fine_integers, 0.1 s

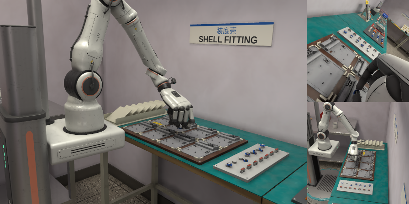R 478 -106 47, 1 -2 -100, 17 -99 3, 3, tips 25 49 155, 25 83 157, 9 64 89, -15 61 80, -31 59 73. Base. Camera -341 -998 456, 58 78 -23, 81 -59 2
47760,-10569,4735,31057,2617,118,326,2461,4884,15472,2532,8314,15725,918,6367,8883,-1477,6126,7957,-3149,5903,7265,0,0,0

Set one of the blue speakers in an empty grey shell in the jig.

47800,-4912,4676,31246,2359,56,0,2563,5786,15072,2676,7425,15301,919,6378,8955,-1424,6097,7976,-3086,5895,7270,-6,1,1
